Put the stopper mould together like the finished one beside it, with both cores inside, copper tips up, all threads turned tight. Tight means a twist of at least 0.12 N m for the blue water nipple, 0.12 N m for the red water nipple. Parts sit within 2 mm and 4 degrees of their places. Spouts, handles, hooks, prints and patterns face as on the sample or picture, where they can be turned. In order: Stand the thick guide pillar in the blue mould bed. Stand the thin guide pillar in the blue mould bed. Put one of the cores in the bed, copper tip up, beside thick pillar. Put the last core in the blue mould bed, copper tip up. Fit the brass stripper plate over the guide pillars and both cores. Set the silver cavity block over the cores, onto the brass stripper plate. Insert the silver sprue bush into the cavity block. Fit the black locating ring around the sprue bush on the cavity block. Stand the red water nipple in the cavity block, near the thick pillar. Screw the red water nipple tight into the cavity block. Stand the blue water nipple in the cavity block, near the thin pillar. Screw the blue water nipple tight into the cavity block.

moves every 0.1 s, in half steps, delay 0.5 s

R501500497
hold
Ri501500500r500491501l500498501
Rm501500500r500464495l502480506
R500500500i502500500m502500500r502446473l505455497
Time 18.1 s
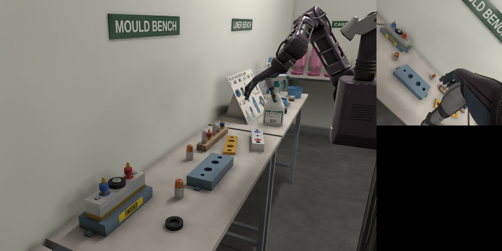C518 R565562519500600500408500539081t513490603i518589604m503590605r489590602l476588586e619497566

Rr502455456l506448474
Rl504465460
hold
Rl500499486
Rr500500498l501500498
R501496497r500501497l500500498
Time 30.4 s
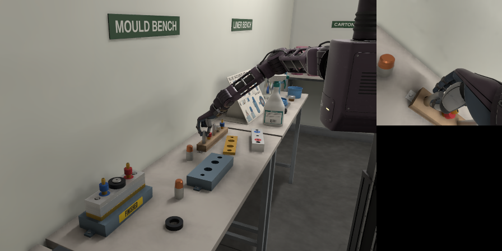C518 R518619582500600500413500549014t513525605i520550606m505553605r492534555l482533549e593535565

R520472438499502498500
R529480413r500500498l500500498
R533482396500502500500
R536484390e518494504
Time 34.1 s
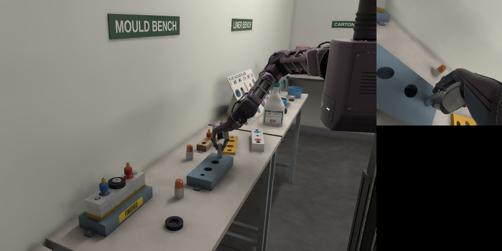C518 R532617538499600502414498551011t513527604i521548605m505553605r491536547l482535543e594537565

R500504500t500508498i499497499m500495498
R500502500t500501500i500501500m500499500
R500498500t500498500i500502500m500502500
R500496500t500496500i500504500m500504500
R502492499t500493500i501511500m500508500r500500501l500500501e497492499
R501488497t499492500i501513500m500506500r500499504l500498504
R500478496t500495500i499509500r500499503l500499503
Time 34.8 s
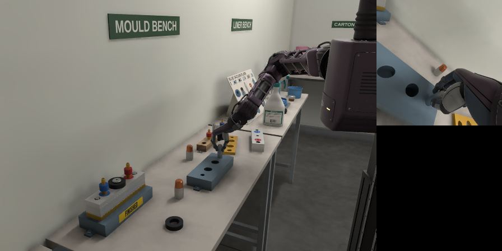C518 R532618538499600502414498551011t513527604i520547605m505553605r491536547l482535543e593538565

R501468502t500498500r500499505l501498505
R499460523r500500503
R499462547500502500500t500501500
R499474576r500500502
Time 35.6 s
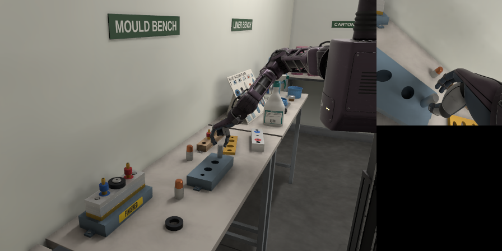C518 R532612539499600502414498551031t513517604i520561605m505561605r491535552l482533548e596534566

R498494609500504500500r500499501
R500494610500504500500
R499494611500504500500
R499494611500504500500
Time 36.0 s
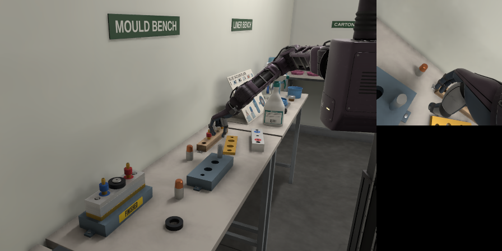C518 R532609557499600501415499553030t513518604i520561605m505561605r491535554l482533549e606531568

R498496607e470496501
R500500597500502500500
R498502582500502500500
R501512555
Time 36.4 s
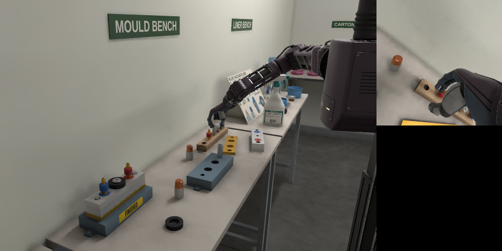C518 R532608580500600501417500555030t513518604i520561605m505561605r491534555l482533550e610531568

R501518530
R500514509503502501500
R500506500
hold
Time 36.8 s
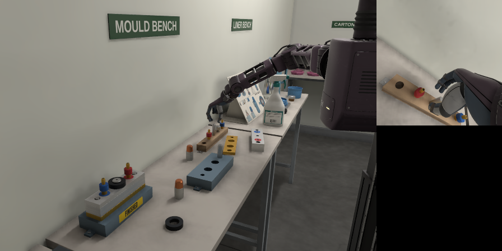C518 R531607601500600500418500557030t513518604i520561605m505561605r491534555l482533550e606530568

hold
hold
R502508496t500502500i500501501m500499500
R502518496t500508499i500498500m500497499r500500499l501500499
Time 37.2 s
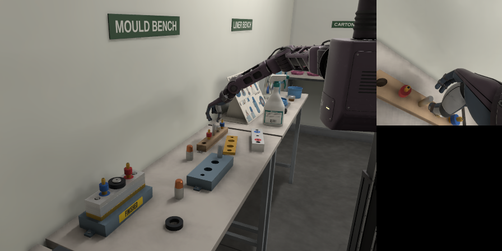C518 R531610609500600500418500558030t513518604i520561605m505561605r491534555l482533550e600532567

R500528496t500502500i500500501m500499500r501500500l501500500
R498532497t500508498i500496499m500496499r500500499l500500499
R500530496t500496501i500499500m500500501r500500501l500500501
R502524496
R502512496
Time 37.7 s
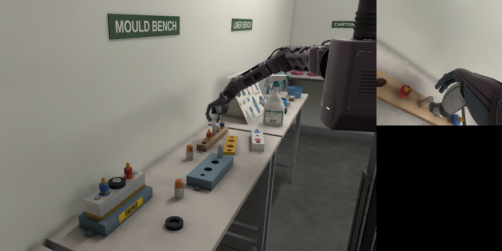C518 R531612609500600500419500558029t513519604i520562605m505561605r491534555l482533550e599533567

R501504497
hold
R500498496
hold
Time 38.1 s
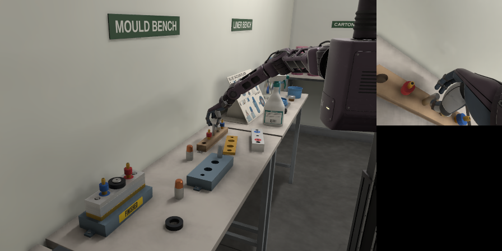C518 R531617609500600500419500558021t513524603i520559605m505558604r492534555l482533549e597535566

hold
Rt500506500i500496500m500495500
hold
Rt500506500i500496500m500495500
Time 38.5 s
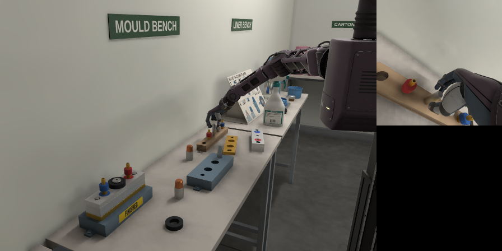C518 R531619609500600500419500558027t513519605i520559605m505559605r492534556l482533550e596537566

Rt500506500i500496500m500494500
Rt500503500i500496500m500495500
Rt500500499i500496500m500494499
Ri500496500m500494499
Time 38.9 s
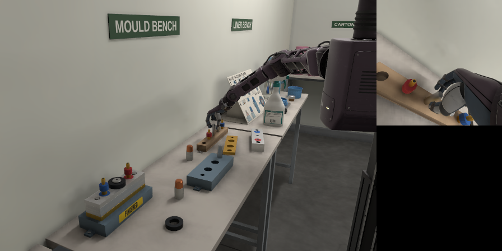C518 R531619609500600500419500558023t513521605i520558605m505557606r492534556l482533550e596537566

Ri500496500m500495500
Ri500495500m500498500
Ri500495500m500501500
Ri500495500
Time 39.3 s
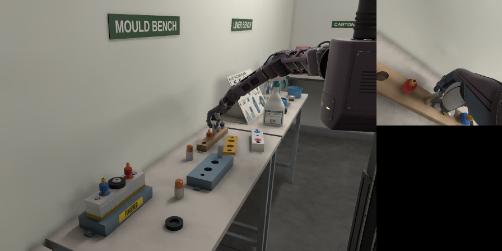C518 R531619609500600500419500558013t513525605i520553605m505550606r492534556l482533550e596537566

Rt500504499i500499499m500497499r500500499
Rt501506499i499499499m500496499r500500498l500500498
Rr500500497
R502490495i499498499
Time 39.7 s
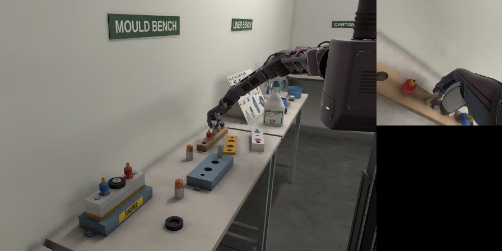C518 R531619609500600500419500558011t513524604i520548606m505547605r492534556l482533550e596537566

R502476495r500500498l501500498
R502462496t500505499i500497499m500496499r500500498
R502452495l501501498
R501440493r500501498
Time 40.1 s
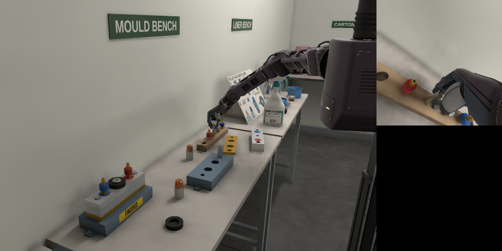C518 R531619609500600500419500558010t513525604i520548605m505546605r492534555l482533549e596537566

R500424491
R497422470499500498500t500506499i499497499m500497498l500500499
R492438433t500507498m500496498r500501499l500500499
R486462402t500509498i499496499m500495498r500501498
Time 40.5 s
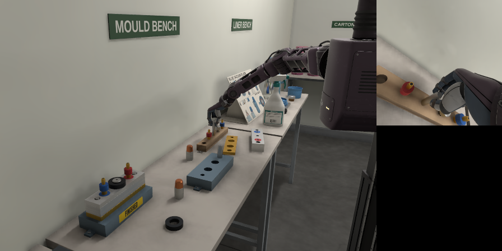C518 R531613609500600500419500558009t513525604i520548605m505546606r492534552l483533547e599534567

R484482390l500501499
R481496385l500501499
R480504383m499495497
R480506383e478498501
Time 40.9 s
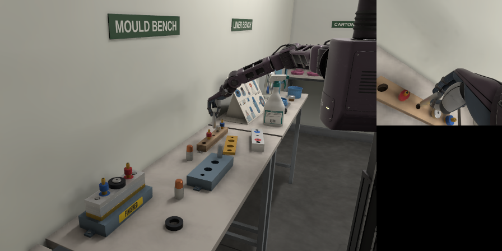C518 R530601606500600500419500558009t513525605i520548605m505546606r492534551l482534546e605530568

R482504384e468496500
R482502384e461496497
R482504384e454496496
R482504384
